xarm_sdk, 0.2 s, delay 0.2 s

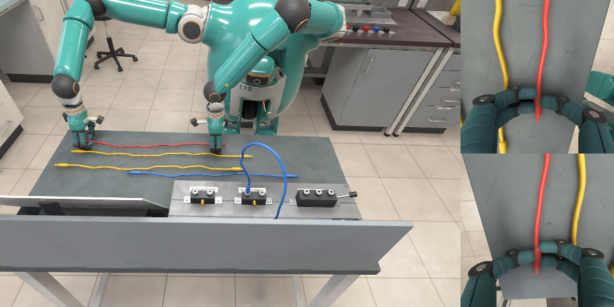R 297 -601 -2, -1 -1 -100, 100 -2 -1, 4, tips 0 -11 128, 12 10 129, -12 10 130. L 291 -146 -2, 0 2 -100, -100 -2 0, 3, tips 0 12 128, 12 -8 129, -12 -9 130. Base. Camera 1023 -128 704, -70 3 -71, 0 100 5
right.set_servo_cartesian([297.4, -600.6, -1.9, -179.5, 0.4, 89.0])
right.set_gripper_position(24)
right.move_thumb(0.0, -10.9, 127.6)
right.move_index(11.5, 9.6, 129.4)
right.move_middle(-11.5, 9.9, 129.5)
left.set_servo_cartesian([291.3, -145.8, -1.7, 179.9, 1.4, -88.9])
left.set_gripper_position(20)
left.move_thumb(0.0, 11.6, 127.7)
left.move_index(11.5, -7.8, 129.4)
left.move_middle(-11.5, -9.2, 129.8)
base.move(0.0, 0.0, 0.0)

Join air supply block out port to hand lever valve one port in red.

right.set_servo_cartesian([298.7, -598.5, 2.1, -179.2, -1.1, 89.0])
right.set_gripper_position(0)
right.move_thumb(0.0, 5.0, 117.1)
right.move_index(11.5, -4.8, 120.9)
right.move_middle(-11.5, -4.7, 121.1)
left.set_servo_cartesian([293.7, -143.2, 3.4, 179.7, 0.9, -88.9])
left.set_gripper_position(0)
left.move_thumb(0.0, -4.7, 117.0)
left.move_index(11.5, 7.3, 120.4)
left.move_middle(-11.5, 5.5, 121.4)
base.move(-0.1, -0.1, 0.0)
